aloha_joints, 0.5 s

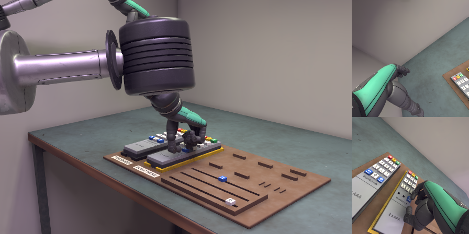R joints 111 45 -111 102 56 -58 73, 603 -154 37, 1 1 -100, 100 -4 1, 8, tips 17 30 106, 18 63 107, 7 44 73, -10 41 62, -21 40 57. L joints 116 24 -80 61 71 -80 37, 700 126 281, 0 0 -100, -100 0 0, 96, tips 15 12 123, 21 -106 124, 4 -106 125, -13 -107 122, -28 -104 102. Torso joints 181. Base. Camera -55 -800 378, 67 69 -26, 71 -70 -1
[2.019, 0.415, -1.399, 1.066, 1.246, -1.397, 0.647, 1.00, 0.015, 0.012, 0.123, 0.021, -0.106, 0.124, 0.004, -0.106, 0.125, -0.013, -0.107, 0.122, -0.028, -0.104, 0.102, 1.935, 0.792, -1.937, 1.787, 0.980, -1.012, 1.280, 0.09, 0.017, 0.030, 0.106, 0.018, 0.063, 0.107, 0.007, 0.044, 0.073, -0.010, 0.041, 0.062, -0.021, 0.040, 0.057, 0.181, 0.000, 0.000, 0.000]

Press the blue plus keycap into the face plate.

[2.021, 0.406, -1.399, 1.047, 1.247, -1.396, 0.638, 1.00, 0.015, 0.012, 0.123, 0.021, -0.106, 0.124, 0.004, -0.106, 0.125, -0.013, -0.107, 0.122, -0.028, -0.104, 0.102, 1.912, 0.769, -1.972, 1.760, 0.953, -0.975, 1.309, 0.09, 0.017, 0.030, 0.106, 0.018, 0.064, 0.109, 0.007, 0.044, 0.074, -0.010, 0.041, 0.065, -0.021, 0.039, 0.059, 0.179, 0.000, 0.000, 0.000]
